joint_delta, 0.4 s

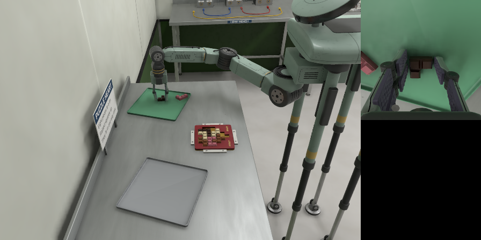R joints 52 98 -84 67 95 -99 -80, 822 -199 878, 0 0 -100, 99 10 0, 45. Torso joints 589. Base. Camera 621 1196 1712, 6 -81 -58, -100 -4 -5

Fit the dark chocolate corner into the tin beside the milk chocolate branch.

R508520497506514506500500
